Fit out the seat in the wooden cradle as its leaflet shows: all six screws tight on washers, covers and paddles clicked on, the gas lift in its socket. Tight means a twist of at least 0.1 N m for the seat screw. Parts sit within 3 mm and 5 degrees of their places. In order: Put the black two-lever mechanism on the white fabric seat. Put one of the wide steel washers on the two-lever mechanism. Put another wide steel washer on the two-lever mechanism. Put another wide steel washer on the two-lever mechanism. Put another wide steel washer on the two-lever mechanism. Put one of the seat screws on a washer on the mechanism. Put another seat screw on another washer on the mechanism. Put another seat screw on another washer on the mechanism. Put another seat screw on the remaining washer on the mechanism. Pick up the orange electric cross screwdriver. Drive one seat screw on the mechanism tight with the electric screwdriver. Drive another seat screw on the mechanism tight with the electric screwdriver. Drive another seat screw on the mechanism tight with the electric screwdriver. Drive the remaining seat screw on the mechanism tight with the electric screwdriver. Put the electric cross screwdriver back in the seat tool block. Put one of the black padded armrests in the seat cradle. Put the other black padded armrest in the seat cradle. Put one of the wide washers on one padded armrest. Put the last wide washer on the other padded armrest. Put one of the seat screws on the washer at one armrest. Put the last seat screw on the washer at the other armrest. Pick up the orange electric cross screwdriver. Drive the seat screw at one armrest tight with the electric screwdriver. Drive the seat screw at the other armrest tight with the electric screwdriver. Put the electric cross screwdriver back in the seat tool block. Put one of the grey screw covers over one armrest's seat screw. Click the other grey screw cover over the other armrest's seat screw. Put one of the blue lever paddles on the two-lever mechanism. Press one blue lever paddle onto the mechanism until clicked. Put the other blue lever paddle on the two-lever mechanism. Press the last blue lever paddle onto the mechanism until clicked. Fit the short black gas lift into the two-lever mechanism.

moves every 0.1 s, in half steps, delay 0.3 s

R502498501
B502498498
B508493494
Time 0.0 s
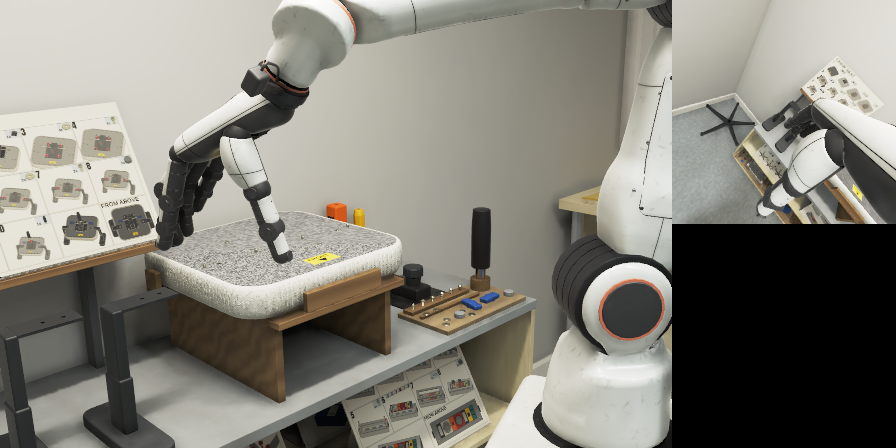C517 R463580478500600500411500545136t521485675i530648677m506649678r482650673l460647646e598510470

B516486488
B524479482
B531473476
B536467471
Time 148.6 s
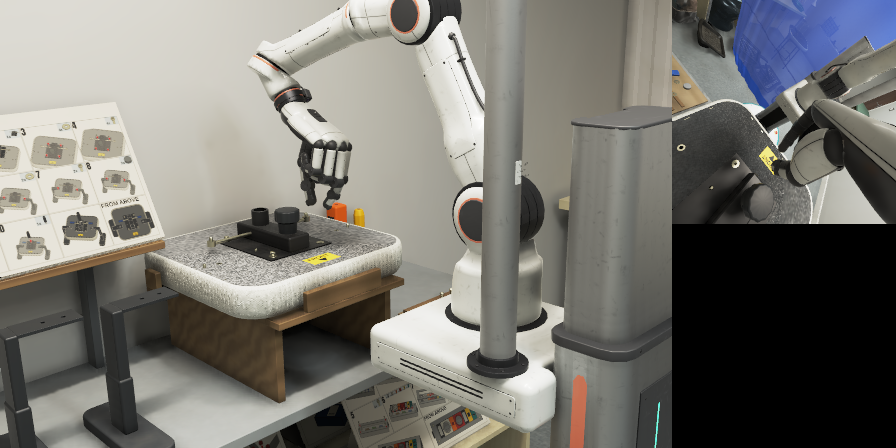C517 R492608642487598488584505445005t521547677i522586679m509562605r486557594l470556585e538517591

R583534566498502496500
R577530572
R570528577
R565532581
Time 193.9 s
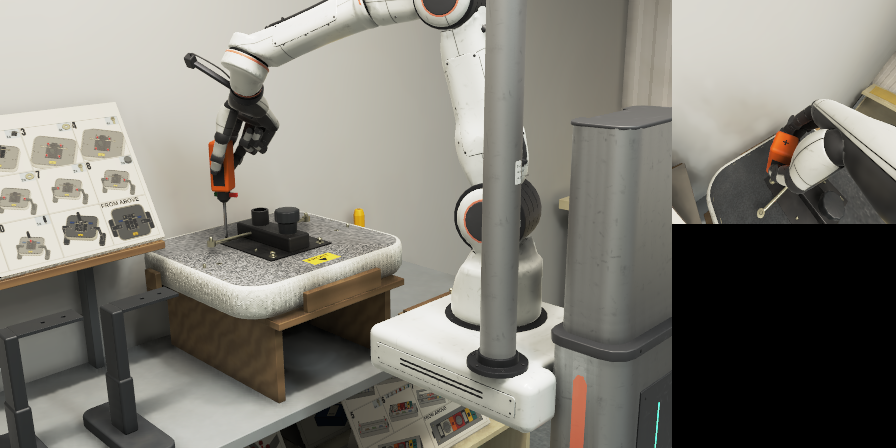C517 R438591663460591509523500597035t525536677i534593678m509592677r486561579l469560572e548510572

R516466484498506499500
R528458468498510499500t502542485m499485493
R543456450500514500500
R554460438500516500500
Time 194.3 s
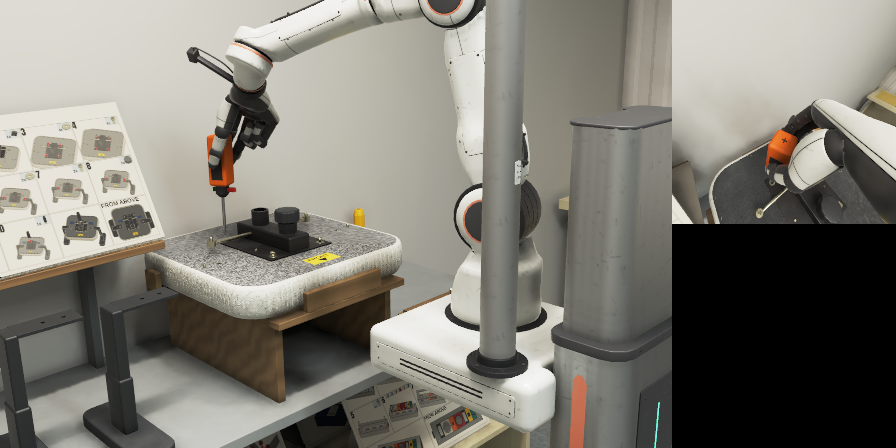C517 R439588662460591510522500598035t528536677i533594678m508591677r486561579l469560572e549510571

R560470430498518499500
R562484426500518497500t501542485
R564502428498516496500
R562518431498516496500
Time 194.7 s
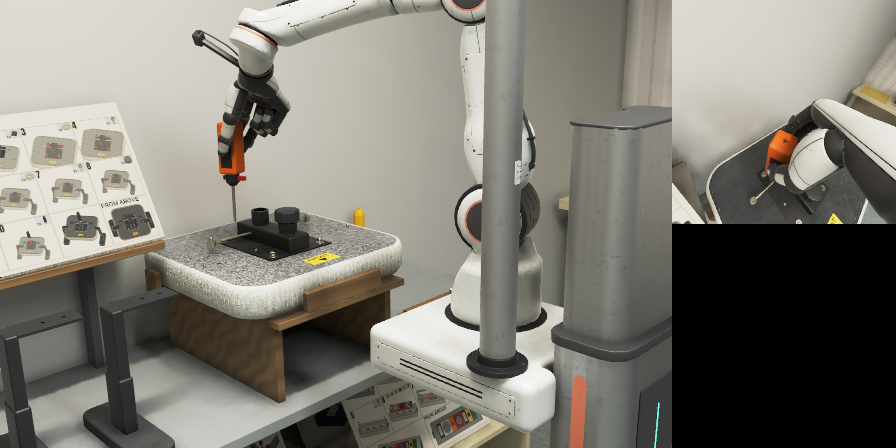C517 R447579653460591514532500595035t527536677i533594678m508591677r486561579l469560572e557508565

R551528446497514498500
R536532460497512498500
R520528480t501541485
R510522493
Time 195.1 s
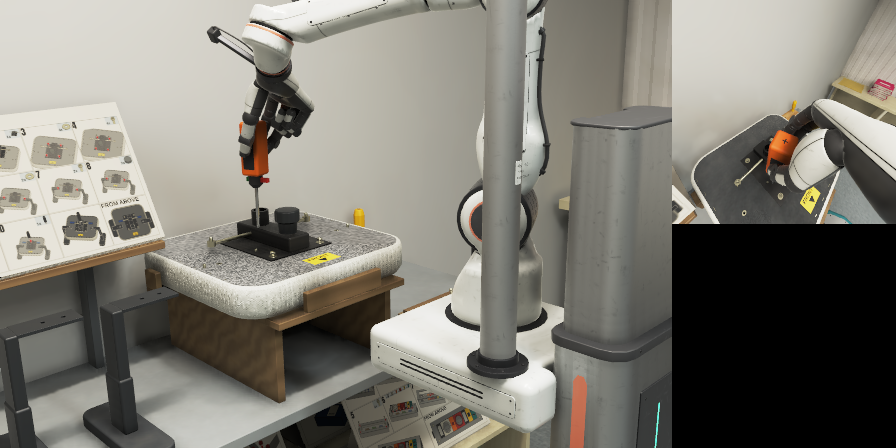C517 R462580636464591519545499589035t525536677i533594678m508592677r486561579l469560572e572508559

R504512501498500499500
hold
hold
hold
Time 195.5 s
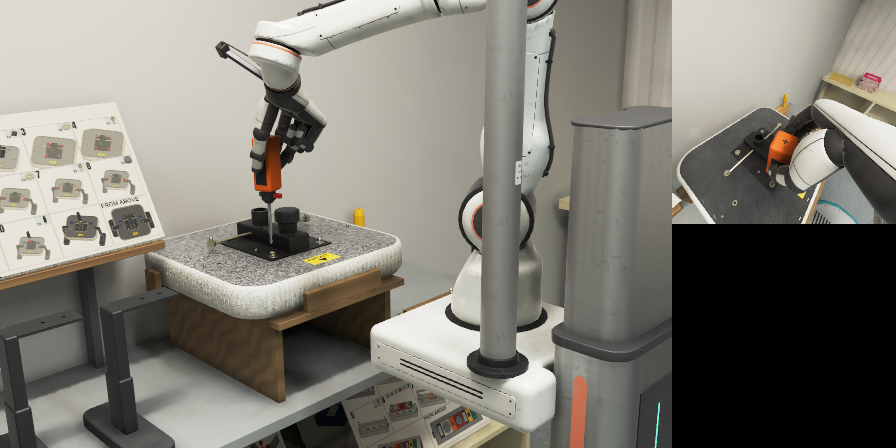C517 R465586632465591520549499587035t524537677i533593678m508593677r486561579l469560572e573509559

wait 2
R502498501t502541486m500483493
hold
R502498501
hold
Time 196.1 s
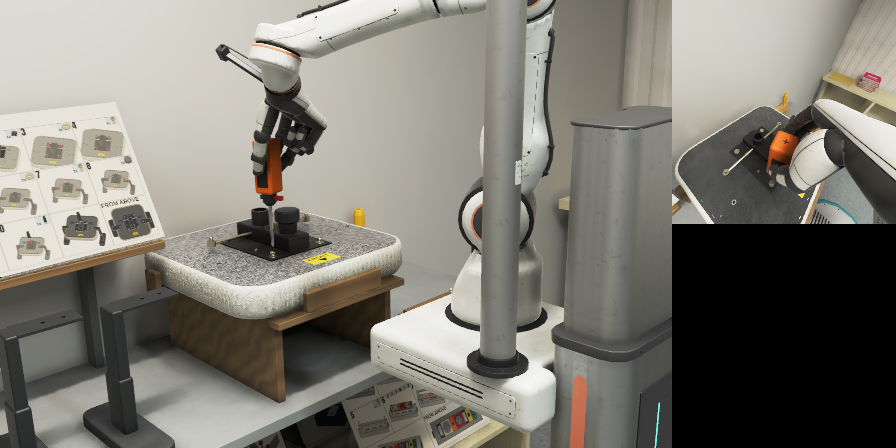C517 R465586632465592520549500587035t523537677i533594678m508593677r486561579l469560572e572508559

hold
R500504503
R500510503t502541486i498479493
R500512503
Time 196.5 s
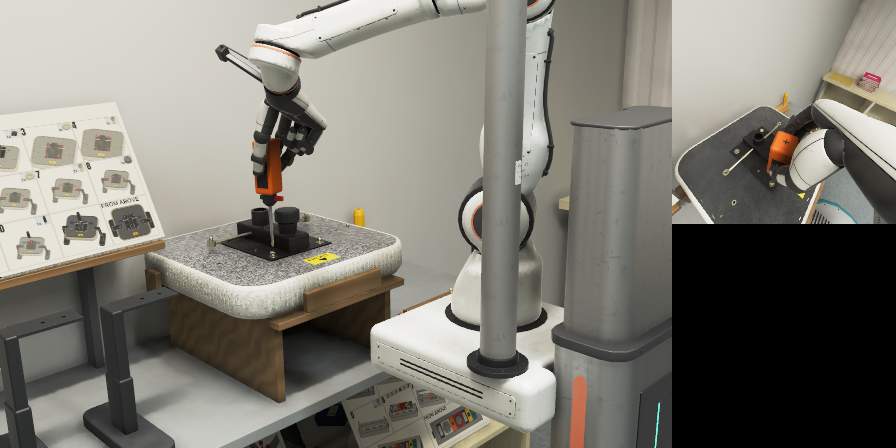C517 R465587632465592520549500587035t522537677i533593678m508593677r486561579l469560572e572508559

R502508501
R502506501
R503504500
R503504500
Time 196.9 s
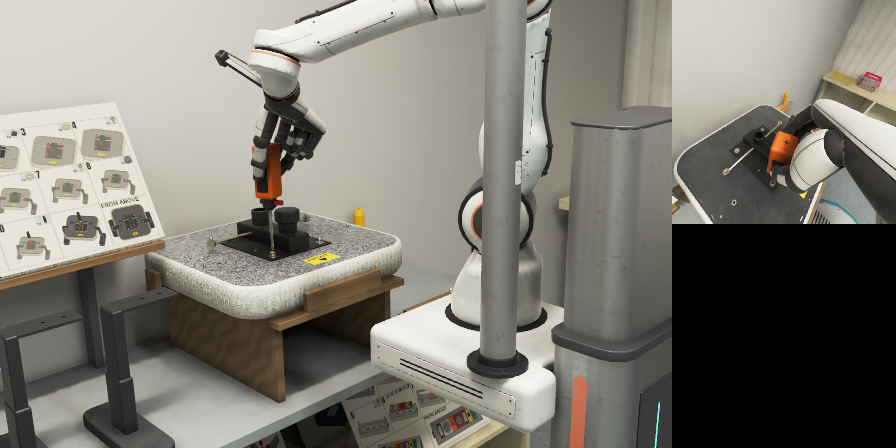C517 R465589633465592520549500587035t521537677i534593678m508594677r486561579l469560572e571508560

hold
hold
hold
hold
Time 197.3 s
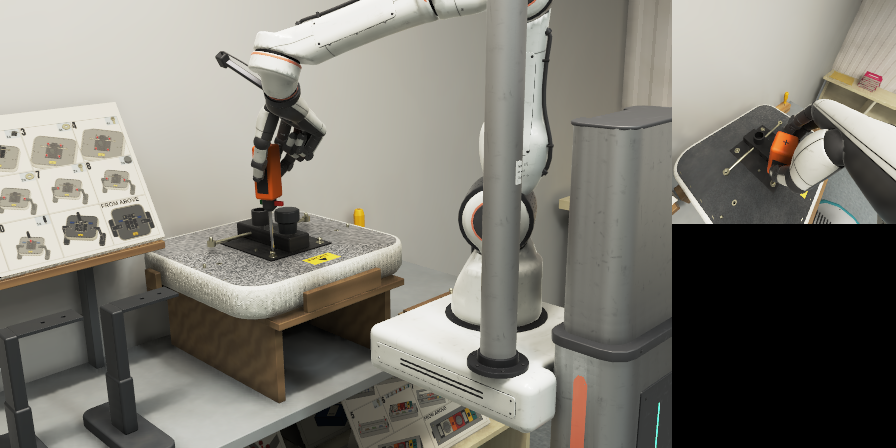C517 R465589633465591520549500587035t521537677i534593678m508594677r486561579l469560572e571508560

hold
R502498501
R502492501
R502486501
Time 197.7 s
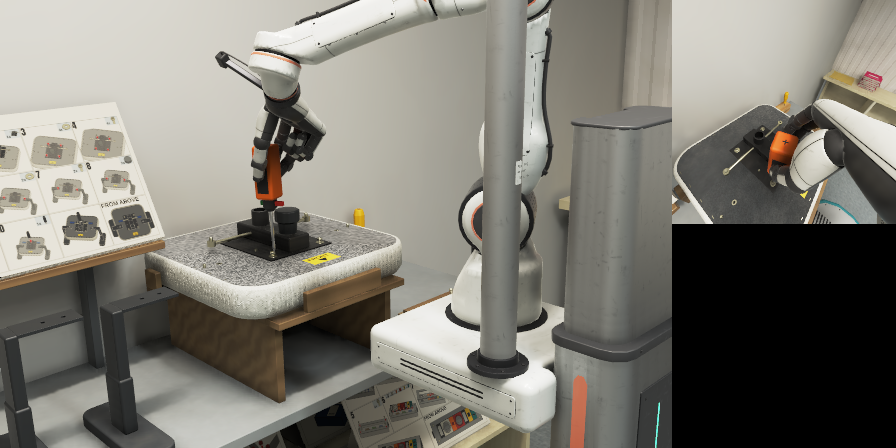C517 R465589633465592520549500587035t521537677i534593678m508594677r486561579l469560572e571508560

R502482501
R503486500
hold
hold
